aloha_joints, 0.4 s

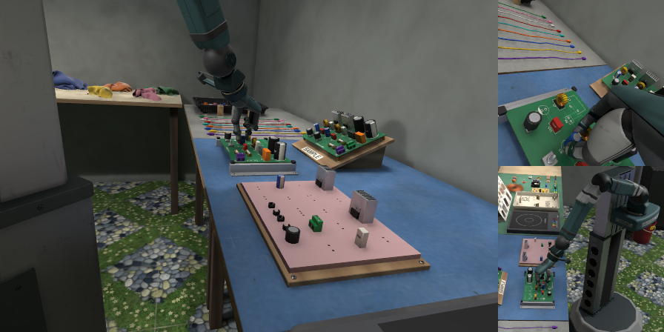R joints 101 61 87 -8 14, -44 -656 858, 13 -10 -99, -38 -92 4, 4, tips 15 33 124, 16 59 126, 7 44 66. Torso joints 725. Base. Camera -435 38 1044, 44 -84 -33, -87 -49 8
[1.762, 1.073, 1.513, -0.147, 0.253, 0.04, 0.015, 0.033, 0.124, 0.016, 0.059, 0.126, 0.007, 0.044, 0.066, 0.725, 0.000, 0.000, 0.000]

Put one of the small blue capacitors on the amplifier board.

[1.763, 1.078, 1.510, -0.150, 0.252, 0.00, 0.016, 0.040, 0.122, 0.017, 0.052, 0.124, 0.007, 0.044, 0.067, 0.725, 0.000, 0.000, 0.000]
